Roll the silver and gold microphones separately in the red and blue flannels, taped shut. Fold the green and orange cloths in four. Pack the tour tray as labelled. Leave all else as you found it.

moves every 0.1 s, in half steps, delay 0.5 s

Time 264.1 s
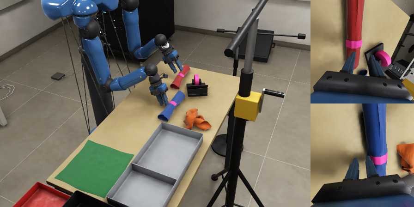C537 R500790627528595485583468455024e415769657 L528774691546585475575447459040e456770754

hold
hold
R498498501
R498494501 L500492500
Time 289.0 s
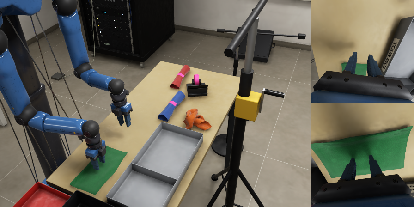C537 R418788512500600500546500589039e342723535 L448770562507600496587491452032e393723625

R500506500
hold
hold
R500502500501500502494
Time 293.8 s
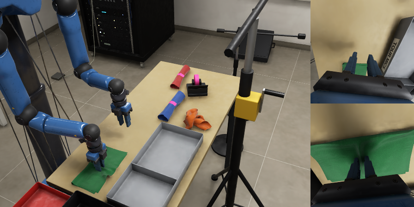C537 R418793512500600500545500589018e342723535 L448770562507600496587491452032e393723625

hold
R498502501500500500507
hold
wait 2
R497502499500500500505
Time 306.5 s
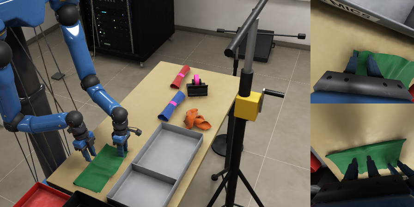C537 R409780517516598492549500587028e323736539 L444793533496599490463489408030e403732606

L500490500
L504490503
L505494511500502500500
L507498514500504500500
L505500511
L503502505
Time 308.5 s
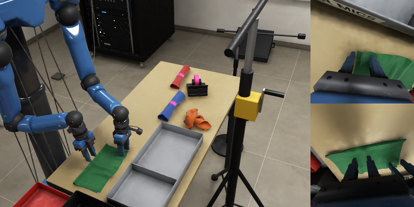C537 R409780517516598492549500587028e323736539 L445793536496600491462490408044e403732608

L496504491502500499494
L496504491
L497504495500500500495
L497504495
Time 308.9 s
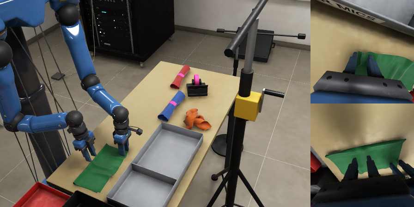C537 R409780517516598492549500587028e323736539 L445793536497600492462491408032e403732607

L498504496498500501495
L498504496
L498504496499500503494
L497504495497500504494
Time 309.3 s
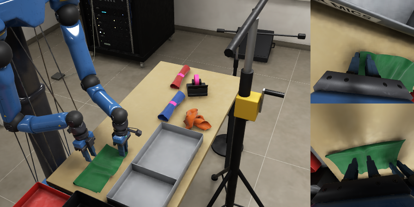C537 R409780517516598492549500587028e323736539 L445793534497600493461492408021e404731606

L497506495496500502500
L496504493
L495504494
L497504495
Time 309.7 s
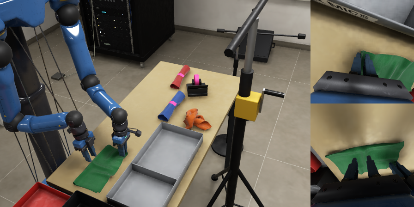C537 R409780517516598492549500587028e323736539 L444793533497600492461492408013e404731605

hold
hold
hold
L500498500496502506500
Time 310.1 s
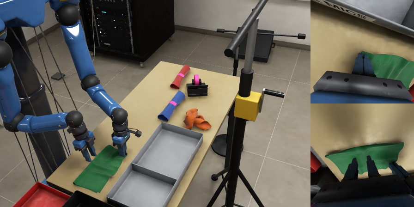C537 R409780517516598492549500587028e323736540 L444793532496599490461489408006e404731605

L503494501492504511500
L503494501490504516495
L503494501488504521500
L505492502488502524500
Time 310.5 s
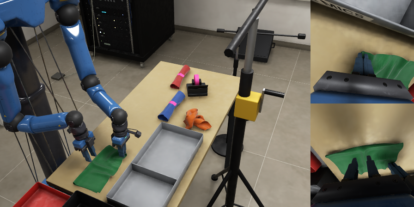C537 R409780517516598492549500587028e323736540 L444793531496599490461489408006e404731605

L504494503488502524500
L504496503488502521500
L503496501493502517500
L500498500496502511500
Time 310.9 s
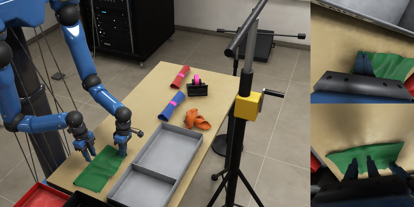C537 R409780517516598492549500587028e323736539 L444792531488598485460482410004e405731605

hold
L500498500
hold
hold
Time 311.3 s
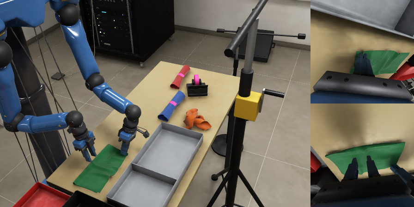C537 R409780517516598492549500587028e323736539 L445791531469592476464466413002e410730605

hold
L499502498505500493500
L496504496510500484500
L493504495513500478500
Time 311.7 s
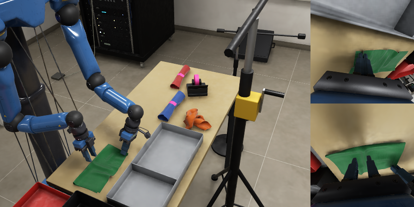C537 R409780517516598492549500587028e323736539 L445791531466591476464464414002e411729605

L491504496518500473500
L490502494520500472500
L492502493518500473500
L495502494514500479500
L496502497511500486514
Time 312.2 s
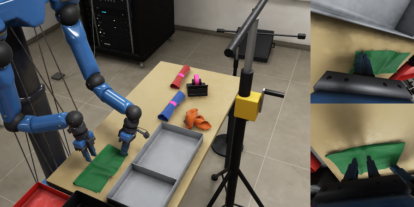C537 R409780517516598492549500587028e323736540 L445791531471594479462469413002e410730604

L497500499507500492500
hold
hold
L500500500500500500514
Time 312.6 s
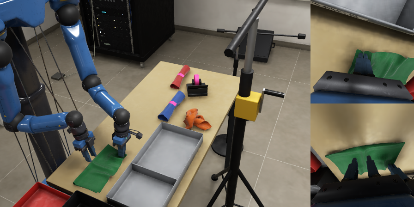C537 R409780517516598492549500587028e323736539 L443792530492599493458490410002e406730602

L503498505
L505498511500500500504
L507498514
L506498513
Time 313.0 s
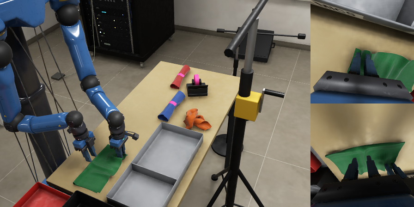C537 R409780517516598492549500587028e323736539 L442792529499600498458498409016e404730600

L503500510
L501500506
hold
hold
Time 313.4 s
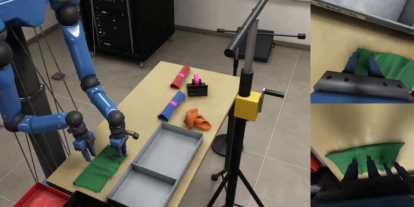C537 R409780517516598492549500587028e323736539 L443792530499600498458498409033e404730601

L502498495500504500500
L502498490500508500500
L501500488500508500500
L501502488500508500500
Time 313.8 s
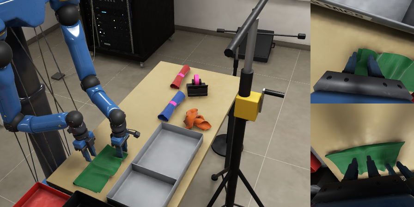C537 R409780517516598492549500587028e323736539 L444792532499600498458498409033e404730603

L501504493
L499508498
L500510500
L500508500
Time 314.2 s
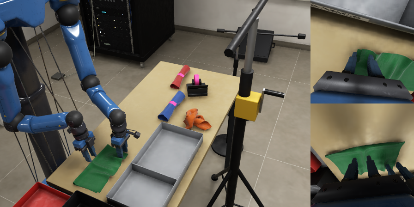C537 R409780517516598492549500587028e323736539 L444791532499600498456498410033e405730601

L500506500
L500508500
hold
hold
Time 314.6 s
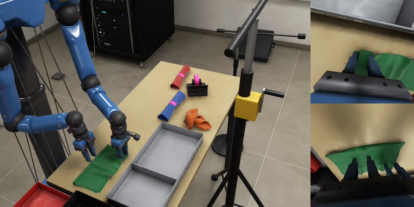C537 R409780517516598492549500587028e323736539 L444792530498600498452498412033e405729600

L500508500500500500495
hold
hold
hold
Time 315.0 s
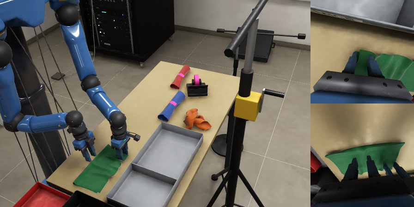C537 R409780517516598492549500587028e323736540 L444793530499600498452498412033e405729600

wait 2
L498508501500500500496
L497508499
L496508497500500500495
L496508497
L496508497500500500496
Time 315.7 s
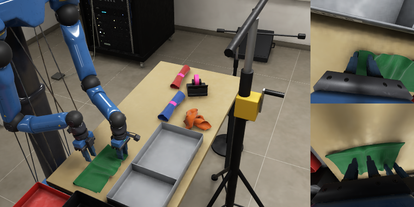C537 R409780517516598492549500587028e323736539 L444793529499600498452498412029e405729600

L496508496
hold
hold
hold
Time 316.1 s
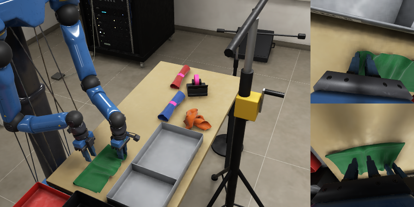C537 R409780517516598492549500587028e323736539 L444793529499600498452498412020e405729600

L496508497501500502496
L496508496501500502492
L496508497500500500494
L496508497500500500495
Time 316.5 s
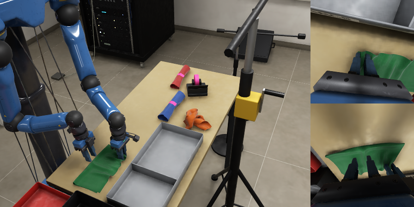C537 R409780517516598492549500587028e323736539 L444793528499600498452498412016e405729599

L495508494500500500495
L494508492500500500495
hold
hold
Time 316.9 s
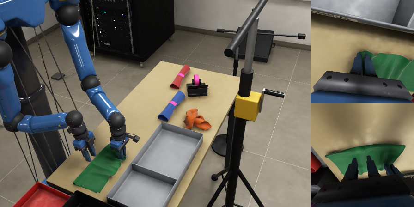C537 R409780517516598492549500587028e323736540 L443793528499600498452497412011e405729599

hold
L498500501499500503500
L499494503497500508500
L503494501495498512500
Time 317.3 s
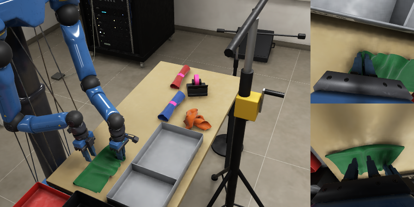C537 R409780517516598492549500587028e323736540 L443793526499600498452497413010e405728598

L504494503489498514500
L502494504488498520500
L502494504485496523500
L502496504483496524500
L502498504483496524500
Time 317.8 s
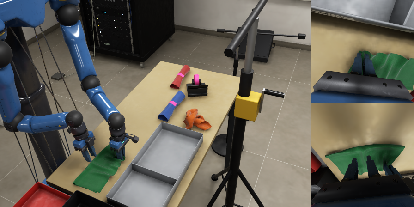C537 R409780517516598492549500587028e323736539 L442793526498600497452496413010e406729598

L501498502487496522500
L501496502490496516500
L500498500494498510500
hold
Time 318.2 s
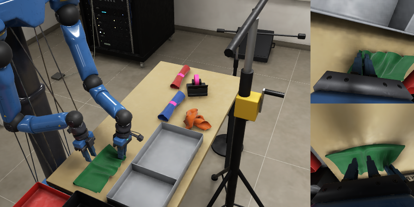C537 R409780517516598492549500587028e323736539 L443791527485598489455483413010e408729600

hold
hold
hold
hold
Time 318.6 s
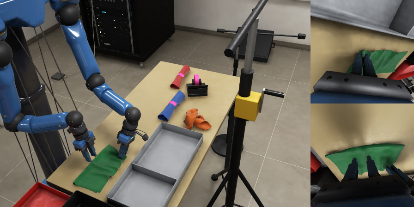C537 R409780517516598492549500587028e323736540 L443791528468592476462465414010e411729603

L498500501
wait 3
R504502516501500502500
R510504533502500504503
R516504546503500505500
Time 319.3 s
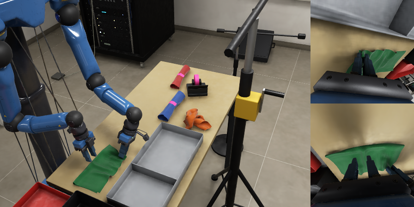C537 R409780517516598492549500587028e323736539 L443791527466591475463463415010e412729603

R519504551503500505500
R519504551503500505500
R520506548504500504500
R520506544505500506500
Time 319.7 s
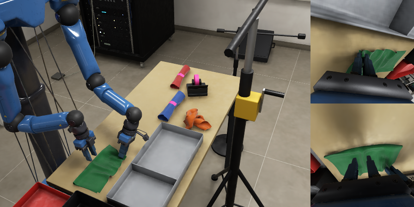C537 R410780519515599492549500587028e323736539 L443791527466591475463463415010e412729603

R521506541505500506500
R522506538505500506500
R520506535503500505500
R514504529503498505500
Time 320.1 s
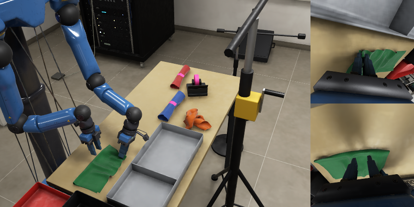C537 R414781530511599494549500587031e328736537 L443791528466591475463463415010e412729603

R510504520
R507502510503500501500
R502500504
hold
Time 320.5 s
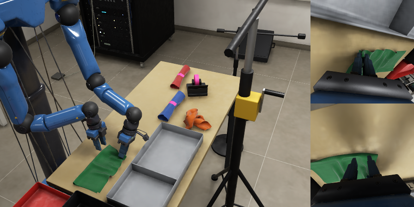C537 R418783539506600497549500587031e335737536 L443791527466591475463463415010e412729603

hold
hold
R505510502501514502500
R513520503502526504500
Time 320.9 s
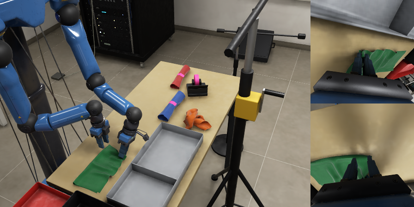C537 R421784543504600498548500587031e339737537 L443791528466591475463463415010e412729603

R515524504502528504500
R513524504502524504500
R506522504
R503518501502504499500
R498514501
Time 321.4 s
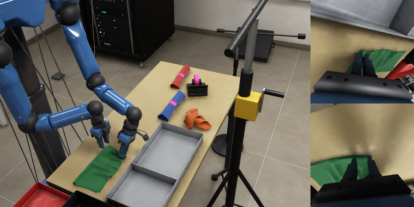C537 R421785543503600499555500584031e340737537 L443791527466591475463463415010e412729603

R497512499500500500500
R500512500
R500510500
R500506500
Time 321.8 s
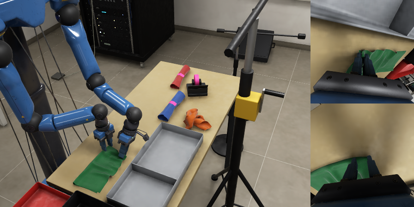C537 R424791543500600500566500576031e344736537 L443791527466591475463463415010e412729603

hold
hold
R500506500500500500495
hold
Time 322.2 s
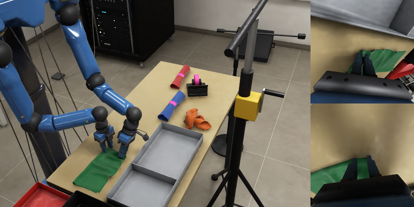C537 R424793543501600500566500575031e344736537 L443791528466591475463463415010e412729603

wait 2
R497506499499500503495
R496506497
R496506496500500500495
R493506495
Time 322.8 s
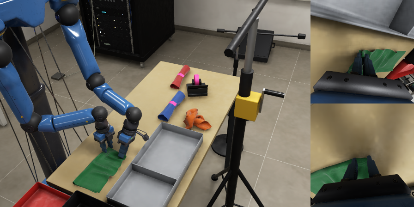C537 R424793543501600500566499575027e343736537 L443791528466591475463463415010e412729603

R492506493498500501495
R492506493
R493506495501500502493
R493506495501500502493
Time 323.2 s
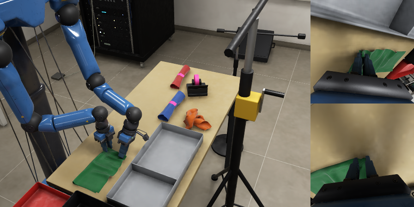C537 R424793543501600500566500575022e344736537 L443791528466591475463463415010e412729603

R493508495
R492508493
R490508494
R493508495
